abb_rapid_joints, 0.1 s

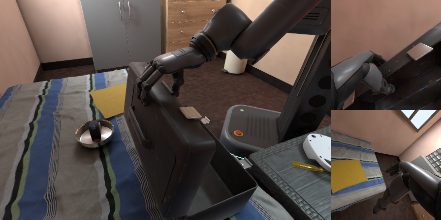R joints 87 44 -57 86 -118 88 -123, 606 3 482, 0 0 -100, 100 0 0, 96, tips 17 -13 122, 29 106 123, 6 107 125, -18 107 121. L joints 38 132 -95 122 -12 -29 144, 386 617 310, 22 21 -95, -67 -67 -31, 59, tips 17 -11 124, 27 -86 125, 6 -87 124, -16 -87 121. Torso joints 397. Camera 218 972 543, 32 -76 -57, -92 -39 0
T_ROB_R: MoveAbsJ [87.1,43.7,-56.5,86.1,-117.6,87.6,-123.0], vmax, fine, tool0;
T_ROB_R: g_MoveTo 96.0;
T_ROB_R: Set_thumb [16.8,-12.7,121.9];
T_ROB_R: Set_index [29.1,105.9,123.5];
T_ROB_R: Set_middle [5.6,107.0,124.6];
T_ROB_R: Set_ring [-18.0,106.8,121.1];
T_ROB_L: MoveAbsJ [38.3,132.2,-95.2,121.5,-11.9,-29.5,143.7], vmax, fine, tool0;
T_ROB_L: g_MoveTo 59.1;
T_ROB_L: Set_thumb [17.1,-10.8,124.1];
T_ROB_L: Set_index [27.1,-86.2,125.1];
T_ROB_L: Set_middle [5.6,-86.5,124.5];
T_ROB_L: Set_ring [-16.2,-87.2,120.9];
Set_torso [396.9];

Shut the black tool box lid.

T_ROB_L: MoveAbsJ [41.0,132.9,-104.8,127.3,-29.2,-43.8,155.6], vmax, fine, tool0;
T_ROB_L: g_MoveTo 64.4;
T_ROB_L: Set_thumb [16.9,-6.3,123.9];
T_ROB_L: Set_index [26.9,-88.0,124.2];
T_ROB_L: Set_middle [5.6,-86.8,124.6];
T_ROB_L: Set_ring [-16.3,-86.9,121.0];
